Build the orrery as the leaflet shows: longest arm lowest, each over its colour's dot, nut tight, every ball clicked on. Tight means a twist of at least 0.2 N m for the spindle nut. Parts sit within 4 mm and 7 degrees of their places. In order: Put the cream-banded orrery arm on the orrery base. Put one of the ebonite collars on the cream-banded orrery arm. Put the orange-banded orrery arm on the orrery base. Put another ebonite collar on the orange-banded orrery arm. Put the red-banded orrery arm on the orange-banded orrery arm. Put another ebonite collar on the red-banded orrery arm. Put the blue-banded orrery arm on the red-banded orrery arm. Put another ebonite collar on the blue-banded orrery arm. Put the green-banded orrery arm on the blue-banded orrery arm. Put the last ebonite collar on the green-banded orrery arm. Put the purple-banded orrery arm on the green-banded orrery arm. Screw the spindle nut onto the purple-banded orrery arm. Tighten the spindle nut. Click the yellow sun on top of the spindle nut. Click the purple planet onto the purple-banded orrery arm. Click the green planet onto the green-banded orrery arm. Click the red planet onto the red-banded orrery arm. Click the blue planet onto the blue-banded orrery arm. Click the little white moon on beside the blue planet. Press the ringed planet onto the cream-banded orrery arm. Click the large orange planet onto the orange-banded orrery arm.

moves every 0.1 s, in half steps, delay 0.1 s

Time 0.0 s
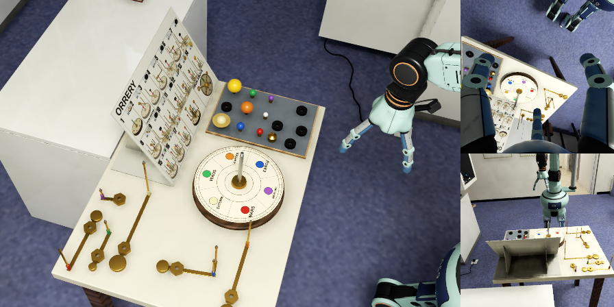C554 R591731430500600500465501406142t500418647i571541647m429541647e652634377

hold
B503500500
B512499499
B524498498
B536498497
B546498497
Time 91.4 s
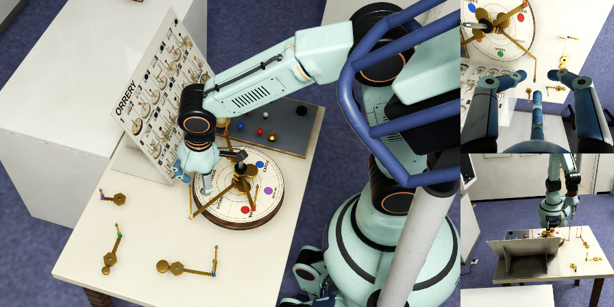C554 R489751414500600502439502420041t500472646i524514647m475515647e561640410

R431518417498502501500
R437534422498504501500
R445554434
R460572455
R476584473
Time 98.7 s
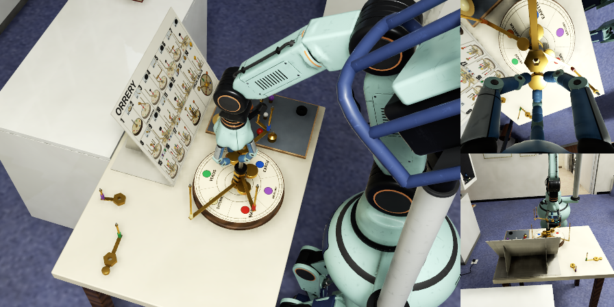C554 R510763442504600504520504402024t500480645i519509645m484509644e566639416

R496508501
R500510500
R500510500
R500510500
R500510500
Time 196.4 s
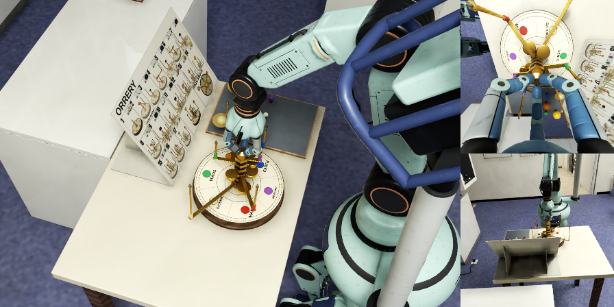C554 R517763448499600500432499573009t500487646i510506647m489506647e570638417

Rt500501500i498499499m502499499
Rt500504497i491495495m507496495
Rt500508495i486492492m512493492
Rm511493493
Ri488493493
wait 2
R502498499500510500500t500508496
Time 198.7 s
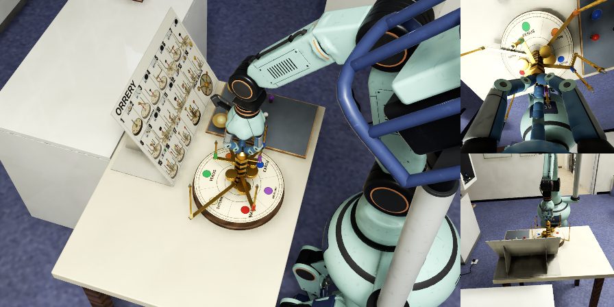C554 R517763448500600500595500532004t500490645i509502646m493508646e570638417

R499498498500546500500i479499489m511481489
R499498498500516500500
R499500498500504500500
Rt501511494i480500489m510480488
hold
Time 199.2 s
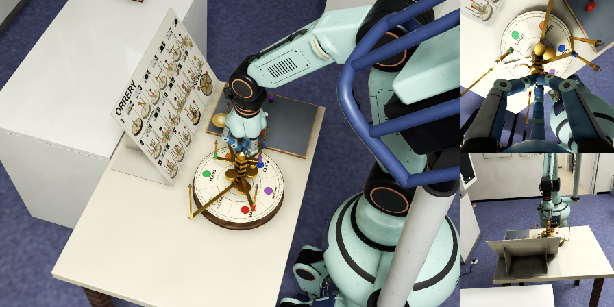C554 R517763448500600500600500496004t500490645i508502646m493508646e570638417

R499500498500500500500
Rt501512494i488492492m510481489
Rt501513493i504492501m514493491
Rt500511494i501489498m515503494
Rm516503494
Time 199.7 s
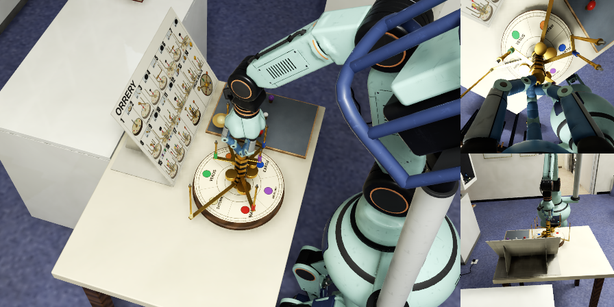C554 R516763448500600500600500496005t500490645i492506639m491493642e570638417

Ri500489497
hold
R501500502500496500500t500510494i500492498m513501494
R501500502500490500500t500503497i508497502m506506498
R500500500500472500500t500494500i518503506m496512502
R500500500500440500500t500491501i522505507m491514504
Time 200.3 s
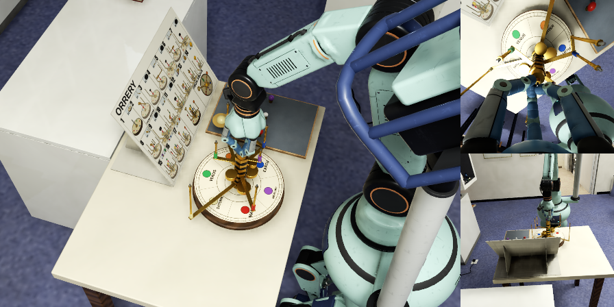C554 R517763448500600500600500499005t500489645i493507639m490494642e570638417

R498502501501416502500t500492502i523505508
R498502501501408502500i519503506m496508503
R500500500500410500500t500499500i508499502m499504501
R500500500500410500500t500501500i501498500
R500500500500410500500i497498499m501500500
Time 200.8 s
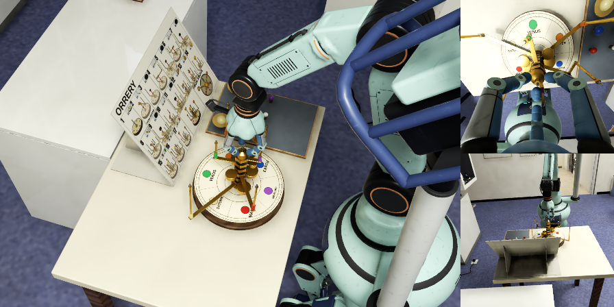C554 R517763448500600500576500564025t500480646i519512647m483510647e570638417

R500500500500410500500
R500500500500410500500t500491500i506504500m492504500
R500500500500410500500i507504500
R500500500500410500500
R500500500500410500500m497502500
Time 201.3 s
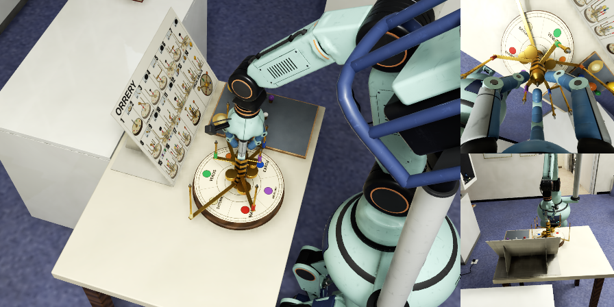C554 R517763448500600500503500600034t500475646i521513647m479512646e570638417

R500500500500412500500
R500500500501412502500
R500504500501422502500
R500512500502442499500
R500518500502458499500
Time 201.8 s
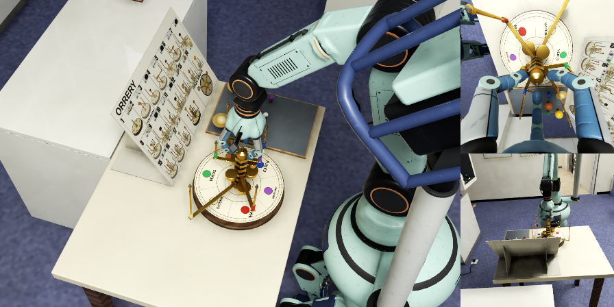C554 R517763448499600500430499571039t500472646i524514647m476514647e570638417

R500520500500468500500
R501516502500472500500
R501508502500476500500
R500500500500480500500
R500498500500482500500
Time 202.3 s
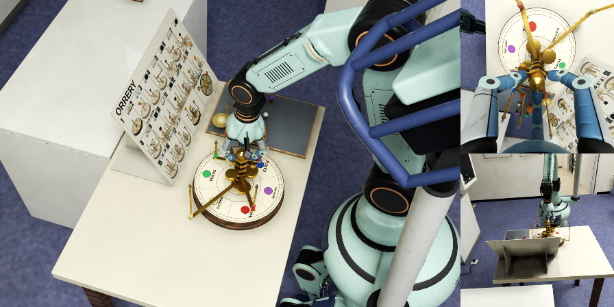C554 R517767448500600501411499546039t500472646i524514647m476514647e567639419

R500500500500486500500
R500500500500492500500
R500500500500500500500t500510500i491494500m509495500
R501500502500510500500t500511500i489494500m510494500
R501500502500512500500t500511500i490494500m511494500
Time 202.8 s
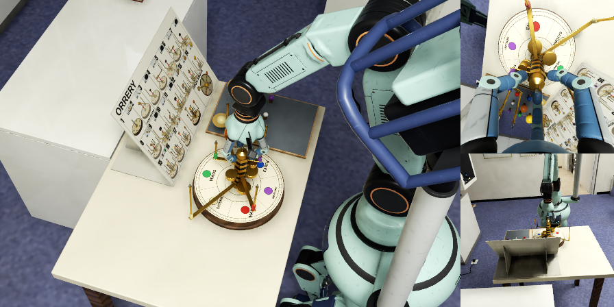C554 R517767448500600501407499537035t500475646i522513647m477513647e567639418

Rt500506497i491495495m509495496
Rt500518490i476487484m522487485
R498502501t500526483i467481473m531481474
Rt500522487i472484479m527484480
R500498500500506500500m526485481
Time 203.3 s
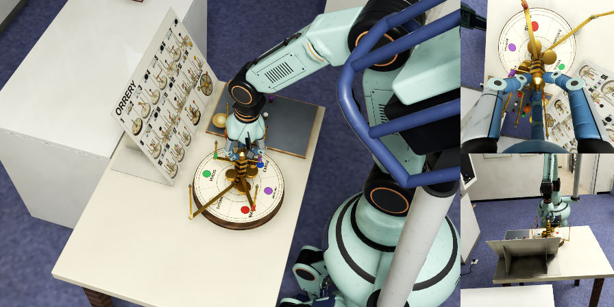C554 R517767448500600501409500542020t500482646i516508646m484509646e567639419

R500498500500516500500i472485480
R500498500500528500500
R500498500500540500500t500523487i470485478m527483479
R500498500500550500500
R500498500500554500500t500521488i471486480m525484481
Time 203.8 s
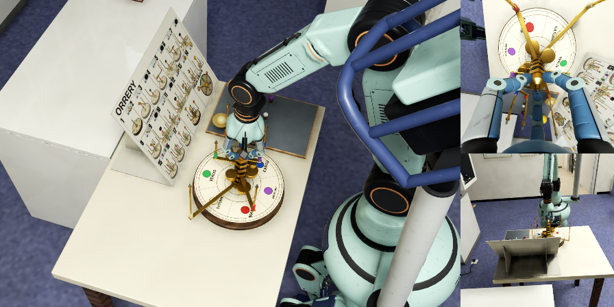C554 R517767448500600501419500559020t500482646i517508646m485509646e567639419

R498498501500552500500
R498498501500552500500
R500498500500552500500t500523486i469486478m527483479
R500498500500552500500t500526484i466484474m530481476
R500498500501552502500t500529481i463483469m533479471
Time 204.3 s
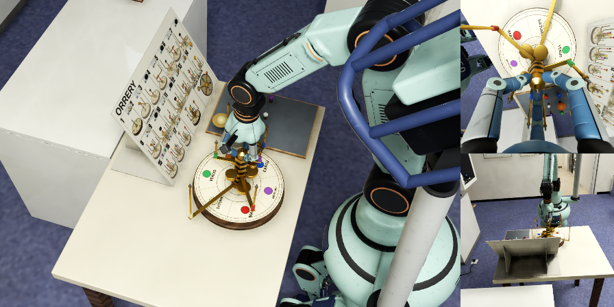C554 R517767448500600500457500590020t500482646i517507646m485509646e567640419

R500498500501554502500t500530480i461482467m534478469
R498498501498552501500
R498498501498552501500t500528482i463483469m532478471
R498498501500546500500i462483469
R498498501500534500500t500529480i461483467m533477469
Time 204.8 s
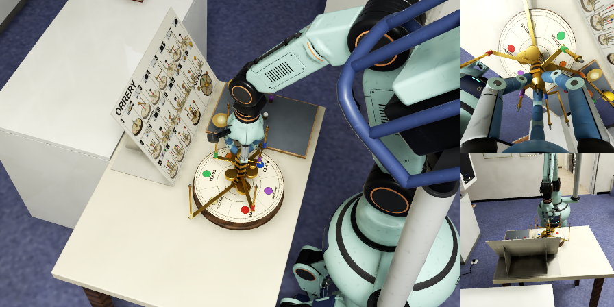C554 R517768448499600500504500600019t500483645i517507646m485510645e567639419

R498498501500524500500
R500500500500490500500i460485467m532475470
hold
hold
Rt501529481i461485468m533474468
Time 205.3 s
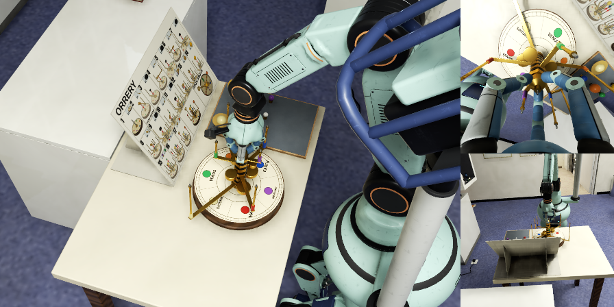C554 R516768448499600500513500599019t500483645i516507645m485511645e567639419

hold
R503500500500506500500
R503500500500518500500
R503500500500526500500
R503500500500530500500
R503500500500524500500t501529481i460486468m531472469
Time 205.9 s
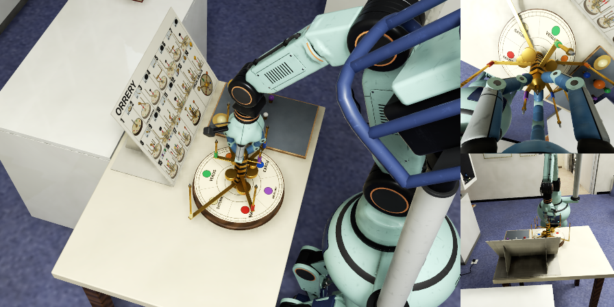C554 R517768448499600501524500597019t500483645i516507645m486512645e567639419

R503500500500512500500
hold
Rt501529481i459488468m529469469
hold
R503498500499496498500t500517491i474492485m519480485
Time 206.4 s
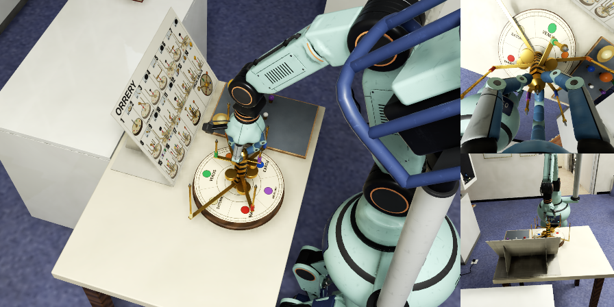C554 R517768448499600501534499594019t500483645i517506645m487513645e567639419

R503496500499486498500t500502499i497499499m502498499
R504496502500478500500t500498500i501501500m499501500
R503498500500474500500t500497500i503502500m497502500
R503498500500460500500t500494500i506505500m494503500
R502500499500434500500t500493501i506506500m492502501
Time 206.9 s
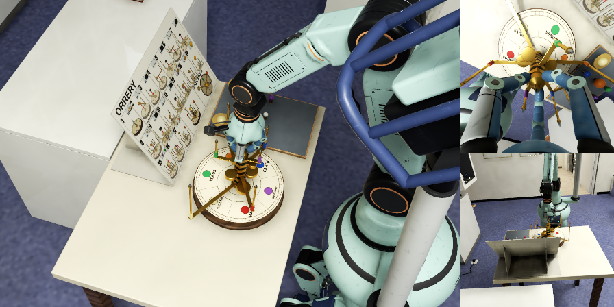C554 R517767448500600500520500598025t500479646i520507646m485513646e567639419

R500500500500412500500i504506500m494500501
R500500500500404500500m496499501
R500500500500404500500i500501500
R500500500500404500500
R500500500500422500500m499500500
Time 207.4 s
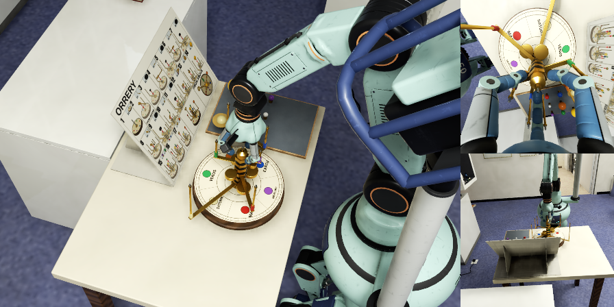C554 R517767448500600500446500584039t500472647i525514646m477514647e568639419

R500500500500458500500
hold
hold
Rt500511500i492496501m510494500
Rt500512500i490495501
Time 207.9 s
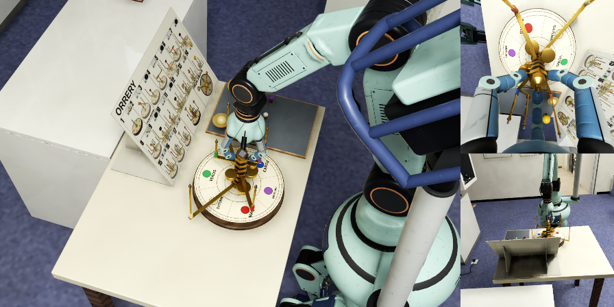C554 R517767448500600500420500560039t500472647i524514646m476514647e567639419

Rt500511500i490494500m510494500
Rt500507497i491495495m509495495
Rt500518489i477487484m523486484
Rt500528481i465480471m535480470
Rt500530480i463479469m537479468
